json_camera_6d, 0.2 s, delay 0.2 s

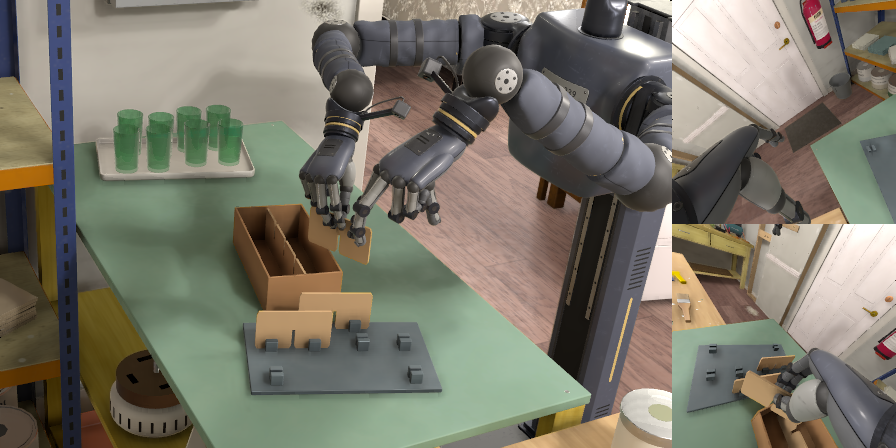R 5 -6 1743, 9 95 29, -49 30 -82, 0, tips 15 39 124, 23 54 125, 6 53 125, -10 42 57, -22 41 52. L 77 1 1344, -9 88 46, 85 -17 49, 96, tips 15 12 123, 23 -106 124, 6 -106 125, -10 -40 67, -22 -39 60. Base. Camera 1771, 9 -88 -46
{"right": {"position": [0.005, -0.006, 1.743], "rotation": [0.868, 0.069, -0.492, -0.489, 0.295, -0.821], "gripper": 0.000, "thumb": [0.015, 0.039, 0.124], "index": [0.023, 0.054, 0.125], "middle": [0.006, 0.053, 0.125], "ring": [-0.010, 0.042, 0.057], "little": [-0.022, 0.041, 0.052]}, "left": {"position": [0.077, 0.001, 1.344], "rotation": [-0.512, -0.441, 0.737, 0.854, -0.171, 0.491], "gripper": 0.096, "thumb": [0.015, 0.012, 0.123], "index": [0.023, -0.106, 0.124], "middle": [0.006, -0.106, 0.125], "ring": [-0.010, -0.040, 0.067], "little": [-0.022, -0.039, 0.060]}, "base": [0.000, 0.000, 0.000]}

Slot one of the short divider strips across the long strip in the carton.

{"right": {"position": [-0.036, -0.039, 1.796], "rotation": [0.972, -0.058, -0.229, -0.192, 0.369, -0.909], "gripper": 0.000, "thumb": [0.017, 0.056, 0.117], "index": [0.022, 0.047, 0.123], "middle": [0.005, 0.045, 0.121], "ring": [-0.010, 0.042, 0.057], "little": [-0.021, 0.041, 0.052]}, "left": {"position": [0.077, 0.001, 1.344], "rotation": [-0.512, -0.440, 0.737, 0.854, -0.171, 0.491], "gripper": 0.096, "thumb": [0.015, 0.012, 0.123], "index": [0.023, -0.106, 0.124], "middle": [0.006, -0.106, 0.125], "ring": [-0.010, -0.040, 0.066], "little": [-0.022, -0.039, 0.059]}, "base": [0.000, 0.000, 0.000]}
